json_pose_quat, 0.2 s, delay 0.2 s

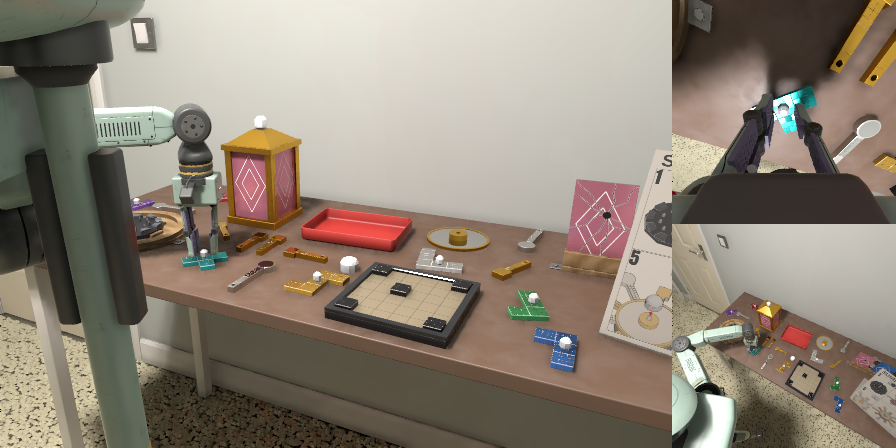R 641 -77 35, 0 0 -100, 1 -100 0, 27. Base. Camera -371 -394 451, 94 5 -34, 5 -100 -1
{"arm": {"position": [0.641, -0.077, 0.035], "rotation": [0.002, 1.000, 0.006, 0.000], "gripper": 0.027}, "base": [0.000, 0.000, 0.000]}

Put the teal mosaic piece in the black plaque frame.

{"arm": {"position": [0.641, -0.076, 0.029], "rotation": [0.002, 1.000, 0.006, 0.001]}}
